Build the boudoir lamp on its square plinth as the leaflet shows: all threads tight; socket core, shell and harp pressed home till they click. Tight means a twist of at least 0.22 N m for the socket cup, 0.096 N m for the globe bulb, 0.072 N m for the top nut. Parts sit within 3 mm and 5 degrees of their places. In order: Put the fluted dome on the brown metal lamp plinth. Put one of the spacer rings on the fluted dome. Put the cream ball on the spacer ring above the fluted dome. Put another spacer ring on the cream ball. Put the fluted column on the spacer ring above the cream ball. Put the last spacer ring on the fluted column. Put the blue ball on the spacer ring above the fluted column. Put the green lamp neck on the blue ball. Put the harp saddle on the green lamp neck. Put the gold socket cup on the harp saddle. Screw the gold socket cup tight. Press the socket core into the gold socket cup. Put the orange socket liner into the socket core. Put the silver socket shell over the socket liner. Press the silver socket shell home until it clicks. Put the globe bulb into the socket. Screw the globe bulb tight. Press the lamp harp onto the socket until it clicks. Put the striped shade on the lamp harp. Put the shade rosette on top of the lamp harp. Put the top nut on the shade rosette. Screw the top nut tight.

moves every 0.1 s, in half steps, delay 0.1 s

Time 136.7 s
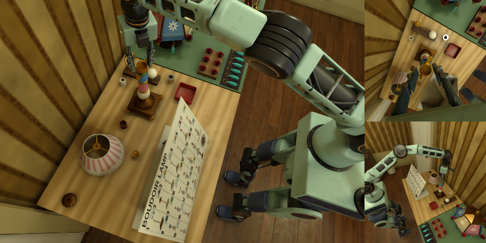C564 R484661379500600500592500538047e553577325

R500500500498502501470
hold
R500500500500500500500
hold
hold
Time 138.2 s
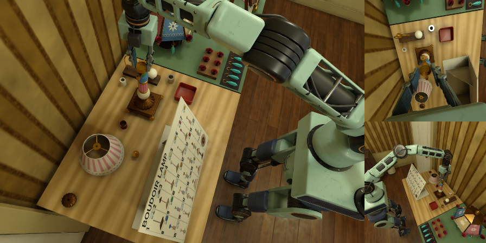C564 R485661379500600500598500478037e552578323

R496500497500568500500
R496500497500580500500
R496498497500576500500
R496498497500548500500
hold
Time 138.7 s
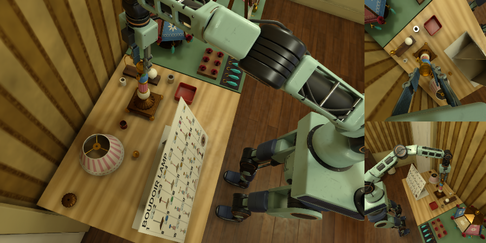C564 R485661379500600500568500427037e551580321

R496498497500504500500
hold
hold
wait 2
R495498498500506500500
R495498498500534500500
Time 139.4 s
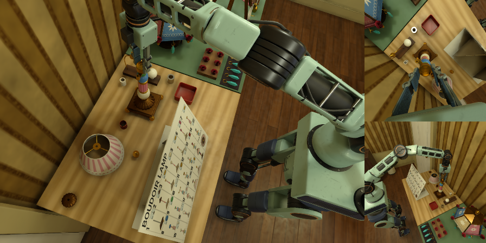C564 R485661379500600500567500426037e550580321

R496498497500564500500
R496498497500578500500
R496498497500574500500
R495498498500546500500
R495498498500518500500
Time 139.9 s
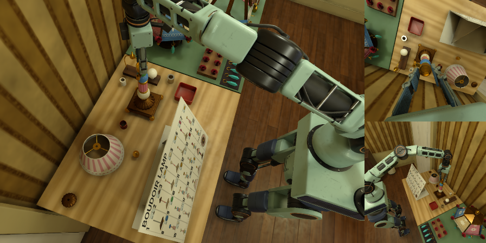C564 R485661379500600500516500401037e550581320

hold
hold
R500500500500500500500
hold
hold
hold
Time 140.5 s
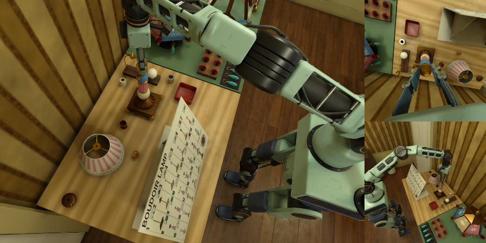C564 R485661379500600500512500401037e549581320

R500500500
hold
hold
hold
R500500500500500500510
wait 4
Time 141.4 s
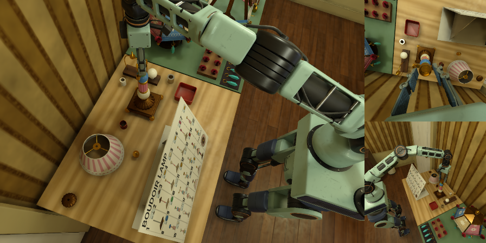C564 R485661379500600500513500401048e549581320

R498500501500476500500
R497500499498436501500
R497498499498410501500
R497498499501404502500
R500500500501406502500
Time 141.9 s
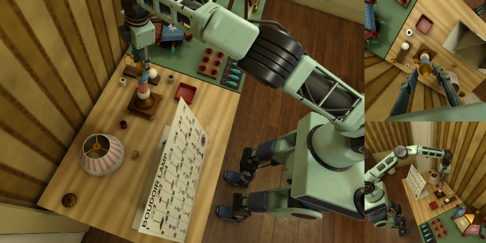C564 R484661379500600500566500424048e551579322

R500500500500402500500
R500500500500404500500e503494510
R500500500498406501500
R500500500498404501500
R501500502500406500500
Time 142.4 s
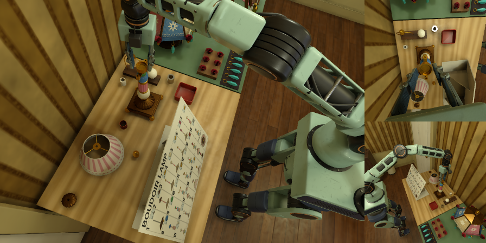C564 R484661379500600500600500497047e552577324

R500500500500428500500
R500500500500470500500
hold
R499500498500500500466
hold
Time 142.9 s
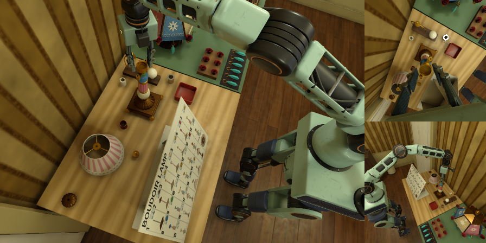C564 R484660379500600500593500538046e554576326

hold
hold
hold
hold
hold
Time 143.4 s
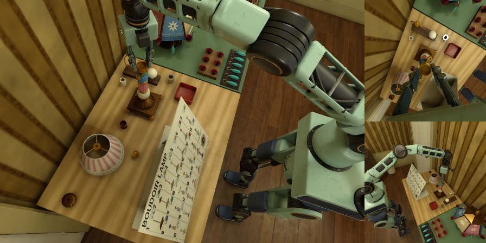C564 R485661379500600500593500538038e554576326

R497500499500522500500
R497500499500554500500
R497500499500574500500e490512487
R497500499500580500500
R497500499500560500500
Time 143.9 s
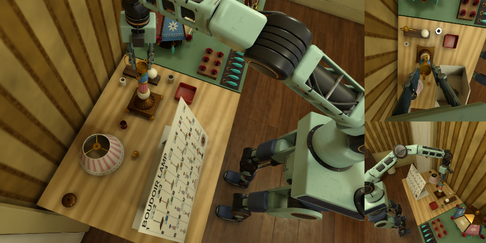C564 R485661379500600500600500490038e552577324

R497500499500528500500
hold
hold
R497500499502534499500
R497500499502568499500
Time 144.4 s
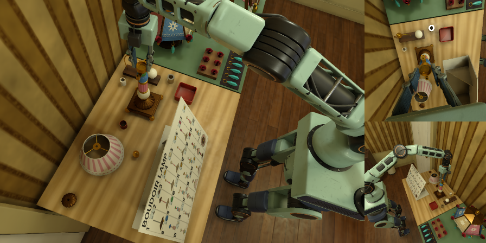C564 R485661379500600500597500475038e552578323

R497500499500582500500
R497500499500578500500
R497500499500546500500
R497500499500518500500
hold
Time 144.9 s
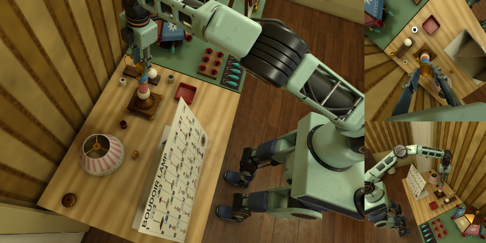C564 R485661379500600500567500426038e551579322

hold
R497500499500534500500
R497500499500568500500
R497500499500578500500
R496500500500576500500
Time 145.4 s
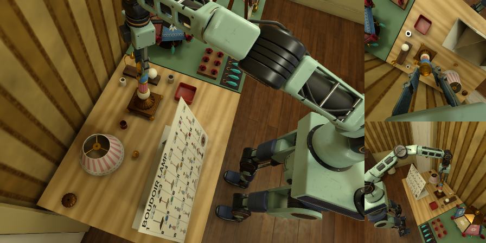C564 R485661379500600500534500406038e550580321

R496500500500548500500
R497500499500518500500e495508496
hold
hold
R500500500
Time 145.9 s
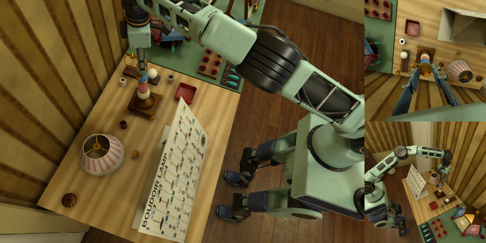C564 R485661379500600500513500401038e550581320

hold
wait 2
R500500500500500500510
R500500500500500500509
hold
hold
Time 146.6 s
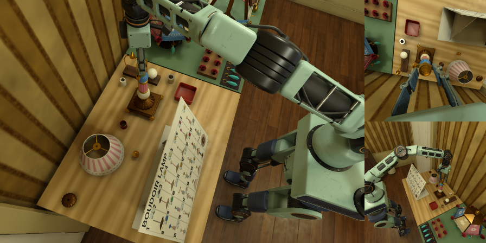C564 R485661379500600500513500401047e550581320

R500500500500498500500
R498500501500468500500
R497500499498430501500
R497498499498410501500
R498498501500404500500
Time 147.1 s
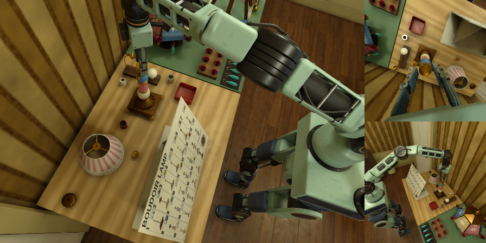C564 R485661379500600500538500408047e550581321

R500500500500404500500
R500500500498404501500
R500500500498404501500e506494506
R500500500500404500500
R499500498500406500500
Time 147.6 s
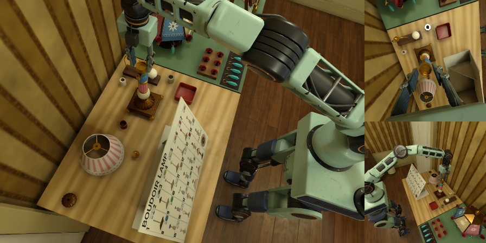C564 R485661379500600500599500484047e552578324

R500500500498408501500
R501500502498436501500
R500500500500476500500
R499500498
R499500498500500500467
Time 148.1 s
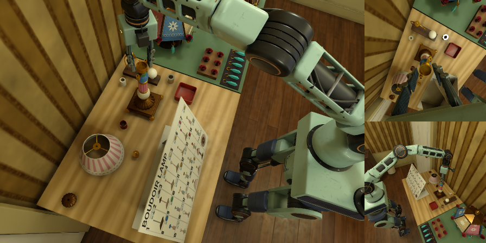C564 R485660379500600500593500538047e553576326

hold
hold
hold
hold
hold
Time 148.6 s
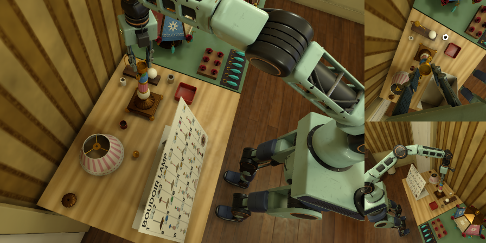C564 R485660379500600500593500538038e553576326

R497500499500504500500
R497500499500528500500
R497500499500560500500
R497500499500576500500
R497500499500578500500
